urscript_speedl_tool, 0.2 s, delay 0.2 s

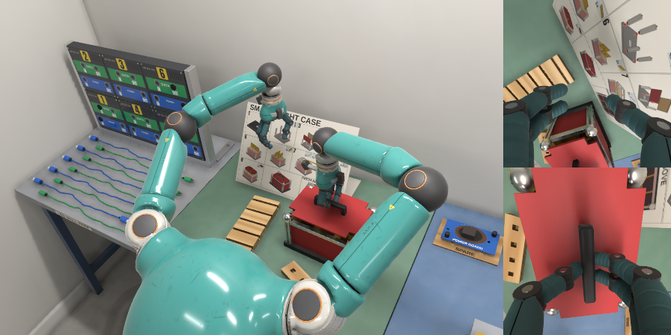R 115 937 912, 4 100 6, 57 -7 82, 9, tips 0 -12 144, 12 14 146, -12 14 146. L -25 877 1153, 0 100 0, 86 0 50, 46, tips 0 32 146, 12 -31 147, -12 -31 147. Base. Camera 1124, -8 65 76, 99 12 0

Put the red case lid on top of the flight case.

speedl(in_tool([-0.002, -0.002, 0.044, 0.00, 0.00, 0.00]), a=5) # right
rq_move(255) # right
set_thumb([0.000, 0.000, 0.000]) # right
set_index([0.000, 0.000, 0.000]) # right
set_middle([0.000, 0.000, 0.000]) # right
speedl(in_tool([0.000, 0.000, 0.000, 0.00, 0.00, 0.00]), a=5) # left
rq_move(163) # left
set_thumb([0.000, 0.000, 0.000]) # left
set_index([0.000, 0.000, 0.000]) # left
set_middle([0.000, 0.000, 0.000]) # left
set_base([0.000, 0.000, 0.00])
